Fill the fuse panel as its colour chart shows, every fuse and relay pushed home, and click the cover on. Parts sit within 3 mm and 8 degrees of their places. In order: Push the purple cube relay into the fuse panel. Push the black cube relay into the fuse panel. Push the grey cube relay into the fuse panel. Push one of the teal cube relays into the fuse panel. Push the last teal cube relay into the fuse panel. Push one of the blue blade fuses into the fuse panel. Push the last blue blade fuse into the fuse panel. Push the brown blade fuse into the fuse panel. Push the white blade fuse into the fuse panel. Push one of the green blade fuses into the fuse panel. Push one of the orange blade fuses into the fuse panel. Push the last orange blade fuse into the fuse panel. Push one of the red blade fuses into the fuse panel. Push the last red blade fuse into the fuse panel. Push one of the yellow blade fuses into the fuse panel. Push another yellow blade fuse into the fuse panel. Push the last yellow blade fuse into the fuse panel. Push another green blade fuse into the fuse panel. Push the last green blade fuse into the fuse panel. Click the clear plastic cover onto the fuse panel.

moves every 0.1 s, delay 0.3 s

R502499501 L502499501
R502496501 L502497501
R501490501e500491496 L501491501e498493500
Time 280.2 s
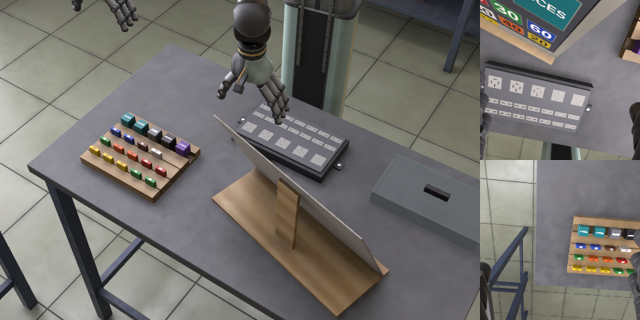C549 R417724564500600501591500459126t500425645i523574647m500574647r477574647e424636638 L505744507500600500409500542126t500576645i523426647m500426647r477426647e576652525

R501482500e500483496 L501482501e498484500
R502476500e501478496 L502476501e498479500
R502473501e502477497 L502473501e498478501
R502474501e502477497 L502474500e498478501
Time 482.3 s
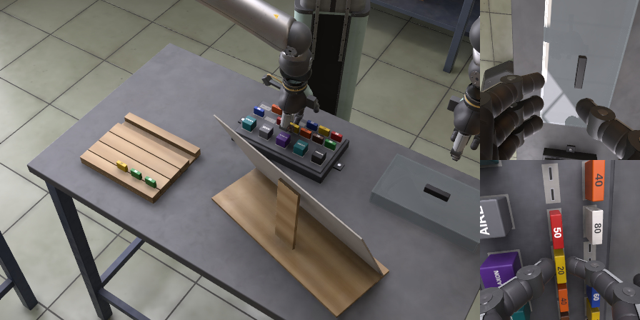C549 R534789535504600509555490583008t500487644i523579645m500512646r477578645e468684548 L620755482503600506445507417029t500524645i523477647m500477647r477477647e658652533

R474486498t500498501i500516491m500502501r500517490e482486508
R465491497i500513491r500517489
R457495496t500498501i500511492m500502500r500511492
R451498494i500508493r500508493
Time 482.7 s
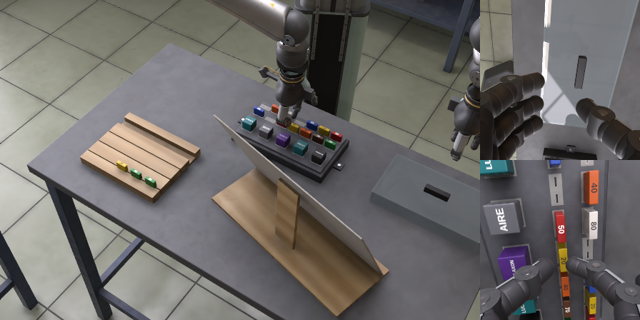C549 R531781534504600509555490583010t500485644i523583643m500513646r477582644e464680550 L620755482503600506445507417029t500524645i523477647m500477647r477477647e658652533

R450499493i500507494
R450499492
R451499491i500502498r500502498
R451499491499500501500e483491517
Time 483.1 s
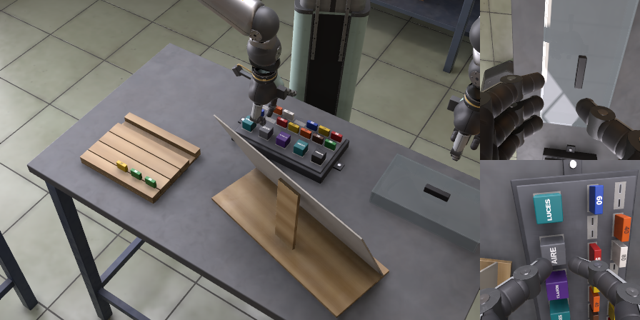C549 R513779532504600509555490583014t500483645i523599632m500515646r477598633e452676558 L620755482503600506445507417029t500524645i523477647m500477647r477477647e658652533

R450499489i500502498
R451499488
R451499488
R452499487i500502498
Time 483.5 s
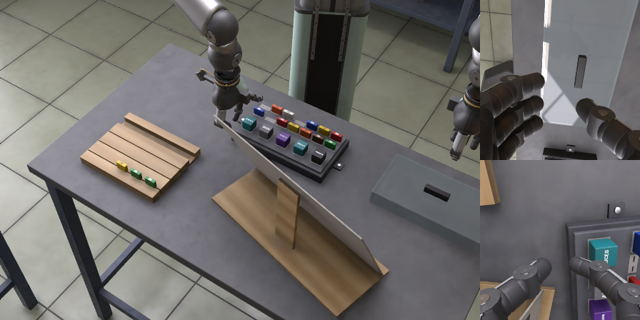C549 R491779527504600509555491583015t500483645i523598633m500516646r477596635e442673567 L620755482503600506445507417029t500524645i523477647m500477647r477477647e658652533

R452499486
R452499485i500503497
R453499484i500505496
R453499483499500501500i500505496
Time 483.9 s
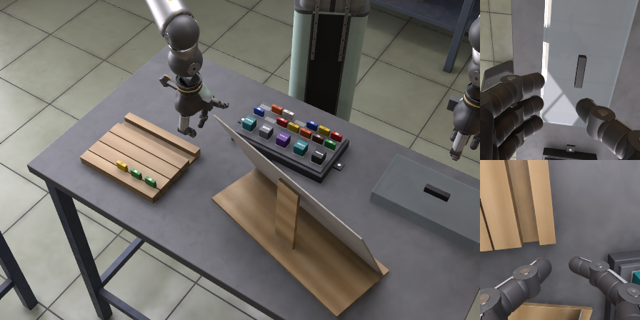C549 R472779522504600509555491583015t500483645i523596635m500516646r477596635e437671573 L620754482503600506445507417029t500524645i523477647m500477647r477477647e658652533

R454499483e509501487
R456499483i500504496e514502483
R459501483i500504497e519505479
R465506485e523512476
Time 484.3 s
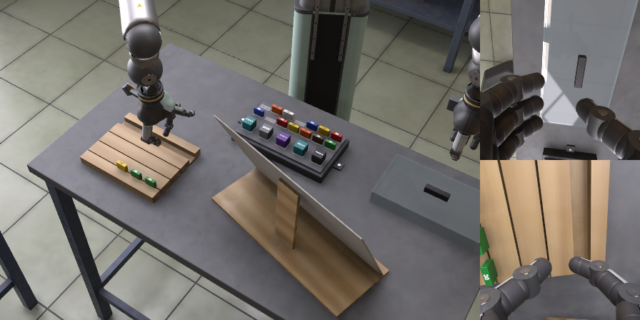C549 R448779514504600509555491583015t500483645i523597634m500516646r477596635e437671573 L620754482503600506445507417029t500524645i523477647m500477647r477477647e658652533

R475513489i500504496
R484517493i500502498
R492511497499500501500
hold
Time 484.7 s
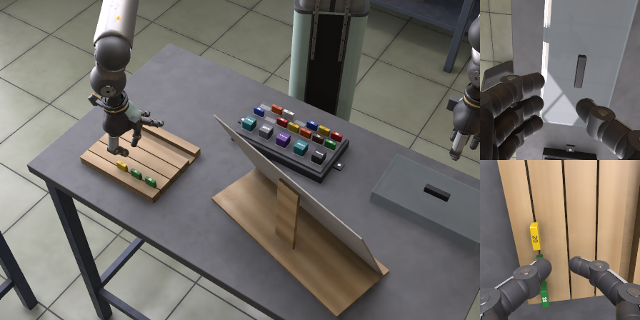C549 R430781506504600508555491583015t500483645i523601631m500516646r477596635e444673565 L620754482504600506445507417029t500524645i523477647m500477647r477477647e658652533

hold
hold
hold
hold
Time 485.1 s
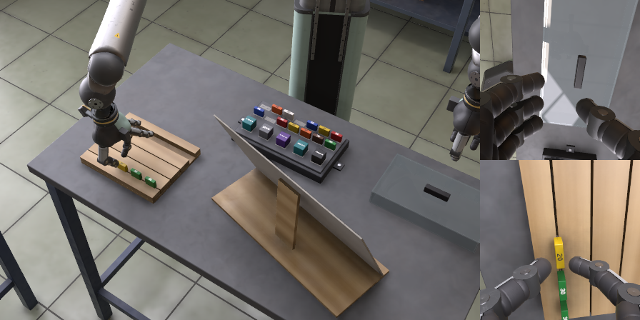C549 R425786504504600508555491583015t500483645i523603629m500516646r477596635e449679561 L620755482504600506445507417029t500524645i523477647m500477647r477477647e658652533

R502499502
R503499502
hold
hold
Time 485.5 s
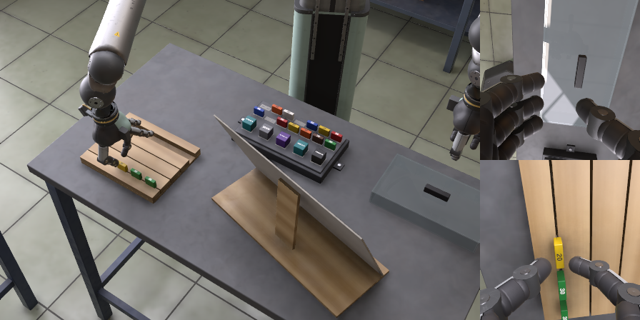C549 R425786504503600508555492583015t500483645i523603629m500516646r477596635e449679561 L620754482503600506445507417029t500524645i523477647m500477647r477477647e658652533

hold
R501504503
R501509503500499500500
R501511503
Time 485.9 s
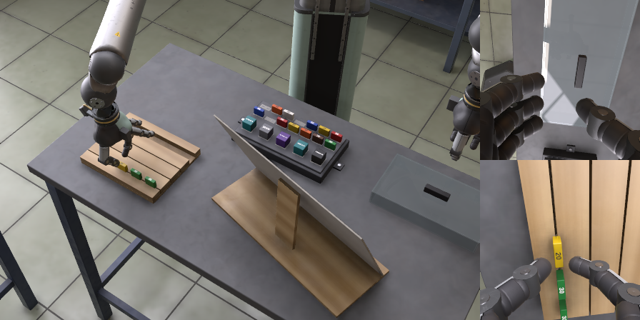C549 R426786504503600508555492583015t500483645i523603629m500516646r477596635e448678561 L620754482504600506445507417029t500524645i523477647m500477647r477477647e658652533

R501510502t500502500m500499500r500507494
R501507502t500505500m500495500
R502503502
R501500502t500504500m500495500
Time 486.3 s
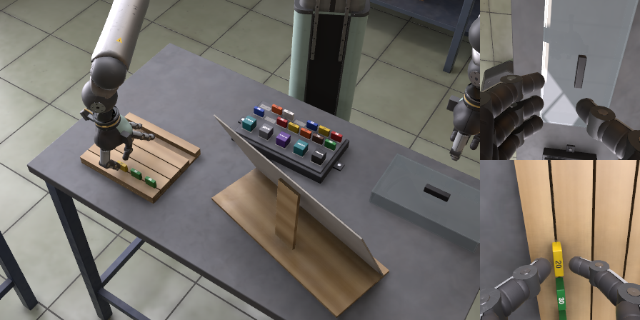C549 R426790504503600508555491583015t500483645i523603629m500516646r477596635e450681560 L620755482504600506445507417029t500524645i523477647m500477647r477477647e658652533

Rt500504499i500499501m500495498r500502498
Rt500511495i500495504m500483492r500499501
Rt500518491i500494505m500474486r500496503
Rt500516492i500494505m500477488r500493505
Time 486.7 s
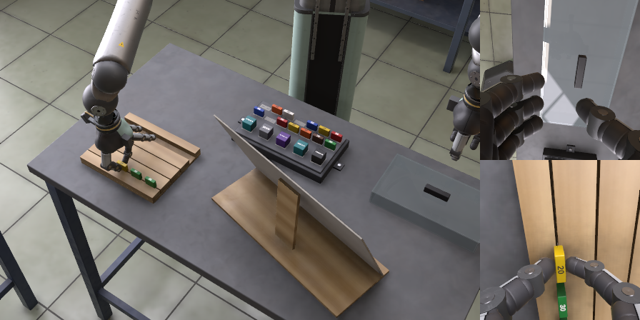C549 R425792504503600508555492583007t500487645i523603629m500512647r477601631e451683560 L620754482504600506445507417029t500524645i523477647m500477647r477477647e658652533

R502497502i500494505m500478489r500493506
R502493502t500515493i500494505r500493505
R501487503i500493505m500479489r500493504
R501481503i500493504r500493504
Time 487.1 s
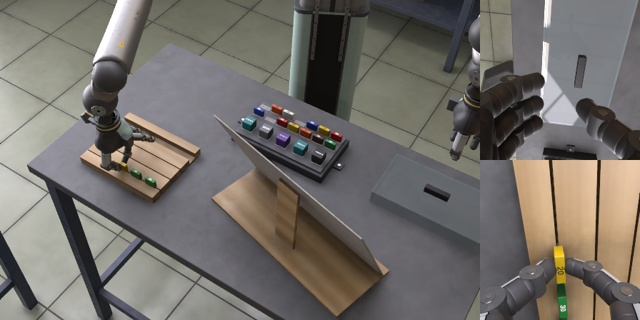C549 R426792504503600508555492583003t500489644i523597634m500510645r477595635e451683560 L620755482503600506445507417029t500524645i523477647m500477647r477477647e658652533

R503478503t500514493i500493504r500493504
R508475506i500493504r500493504
R515474510i500493504r500493504
R523480515i500493504
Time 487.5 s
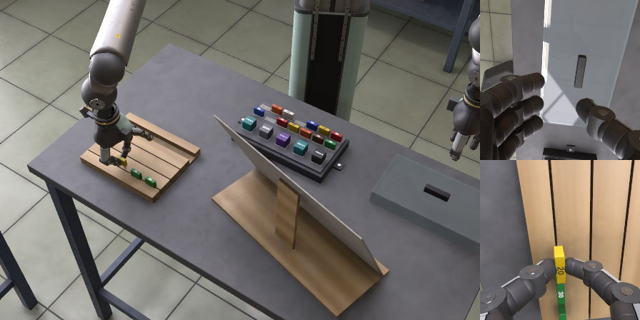C549 R426787504503600508555492583003t500489644i523590639m500510645r477588640e448679561 L620755482504600506445507417029t500524645i523477647m500477647r477477647e658652533

R532487520
R539493523
R545497526
R546499527
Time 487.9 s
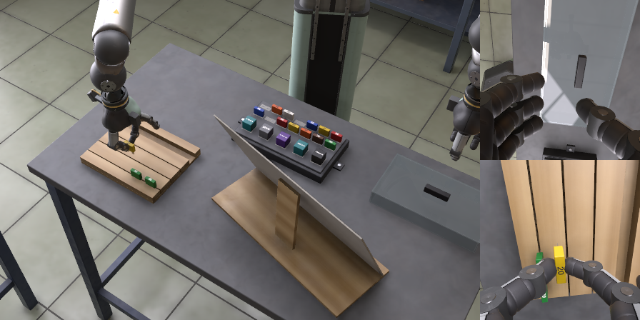C549 R433777509503600507555492583003t500489644i523581644m500510645r477580644e440671568 L620754482503600506445507417029t500524645i523477647m500477647r477477647e658652533

R546500527
R546500526e498498504
R546500527
R546499526
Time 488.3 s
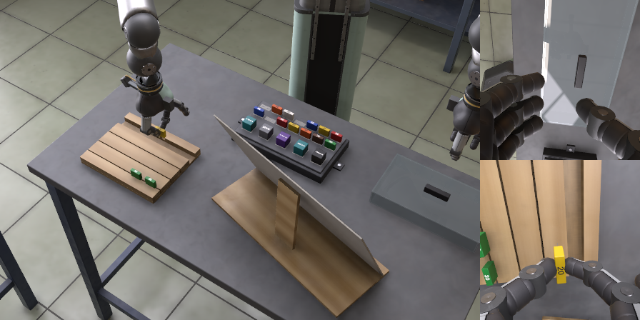C549 R452776519503600507554493584003t500489644i523580645m500510645r477580645e434669577 L620754482503600506445507417029t500524645i523477647m500477647r477477647e658652533

R546500527
R546499526
R546500527
R545499527
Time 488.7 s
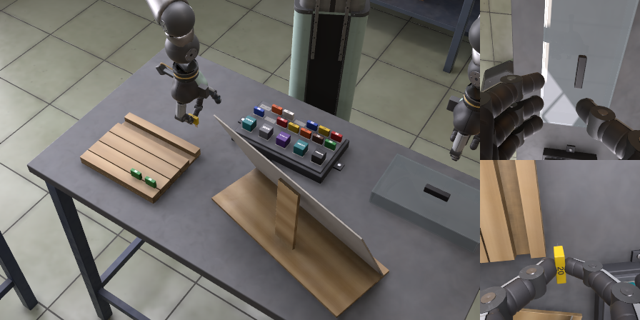C549 R472776531503600507555493584003t500489644i523580645m500510645r477580645e433669579 L620755482504600506445507417029t500524645i523477647m500477647r477477647e658651533

R545499526e511503483
R546500527e516504478
R545500526t500518491m500474486e519506476
R541501524t500525486m500465477
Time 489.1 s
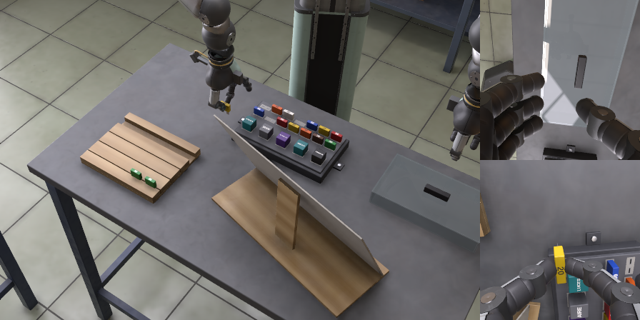C549 R492776542503600507554492584003t500489644i523580645m500510645r477580645e435672576 L620755482504600506445507417029t500524645i523477647m500477647r477477647e658651533

R535505522501501500500t500526485m500463475
R526508516r500499500
R517512511i500499500
R508515506
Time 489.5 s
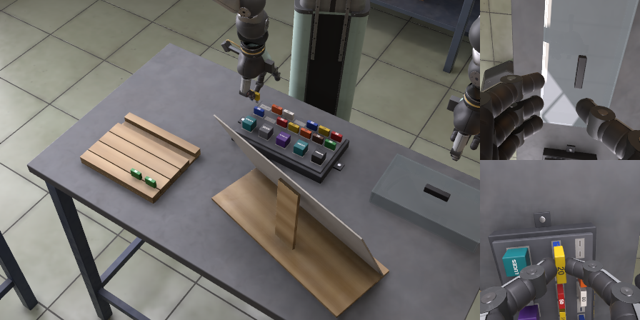C549 R510777553503600507555492583002t500490644i523580645m500510645r477580645e443674566 L620755482503600506445507417029t500524645i523477647m500477647r477477647e658652533

R502515502
R499509501
hold
hold
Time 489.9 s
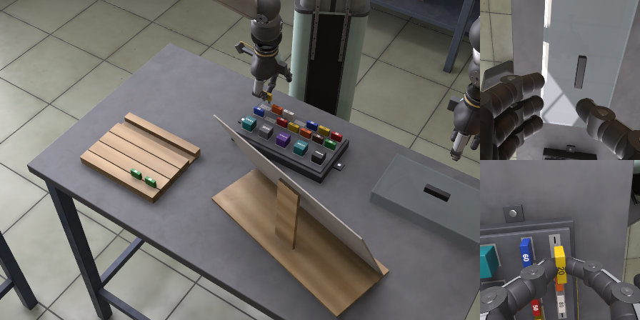C549 R516782557503600508555492583002t500490644i523578645m500510645r477578645e449680561 L620755482503600506445507417029t500524645i523477647m500477647r477477647e658652533

hold
hold
hold
R499500500
hold
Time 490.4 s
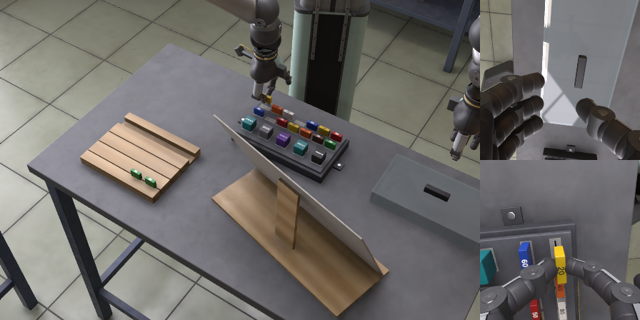C549 R516784557503600508555492583002t500490644i523578645m500510645r477578645e449681561 L620755482503600506445507417029t500524645i523477647m500477647r477477647e658652533

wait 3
R500500500499499499500
R500502500
R499504501
R499505501
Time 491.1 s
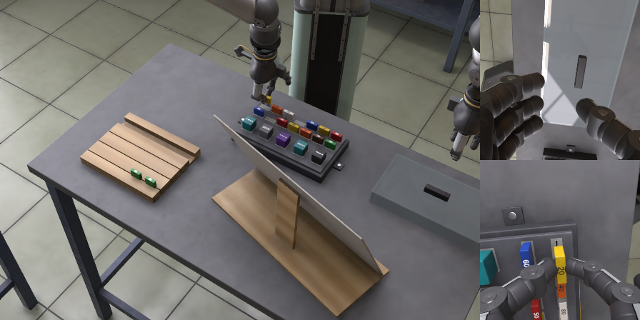C549 R516784556503600508555492583002t500490644i523578645m500510645r477578645e448681561 L620755482503600506445507417029t500524645i523477647m500477647r477477647e658652533

R500504501
R501504502
R500504502
R500504501
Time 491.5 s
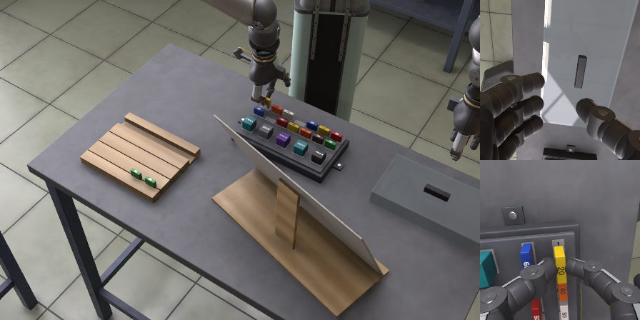C549 R516786556504600507554492584002t500490644i523578645m500510645r477578645e448682562 L620755482503600506445507417029t500524645i523477647m500477647r477477647e658652533

R500504501
hold
hold
R500503501
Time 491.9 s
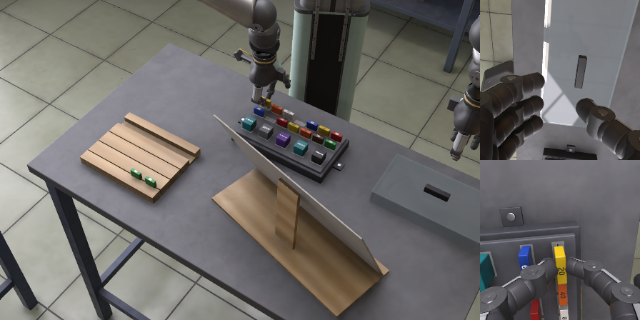C549 R516787556504600507554492584002t500490644i523578645m500510645r477578645e448683562 L620754482503600506445507417029t500524645i523477647m500477647r477477647e658652533

R500506501
R500508501
R499509501
R499509501
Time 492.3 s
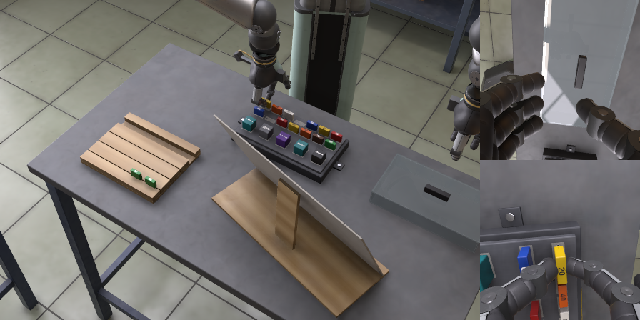C549 R516788556504600507554492584002t500490643i523578645m500510645r477578645e448683562 L620755482503600506445507417029t500524645i523477647m500477647r477477647e658652533

R500507501
R500507501
Rt500518490i500499500m500470483r500499500
R500504501t500506498i500499500m500489496r500499500
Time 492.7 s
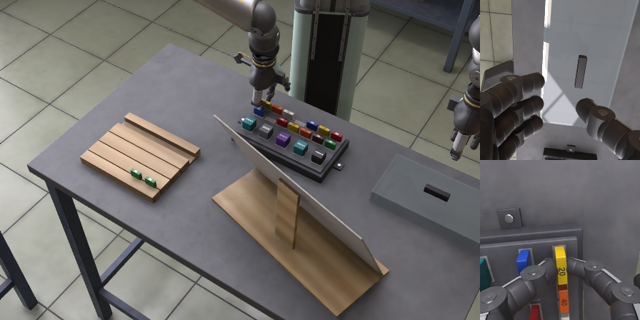C549 R516789556504600507554492584002t500491643i523578645m500510645r477578645e448684562 L620755482503600506445507417029t500524645i523477647m500477647r477477647e658652533

R500501501t500499500i500501500m500499500r500501500
R500500502i500501500m500500501r500501500
R500499502t500499500m500499500
R500498502t500499500m500500499
R500496502t500498500m500501499
R500490501t500498500e501491497
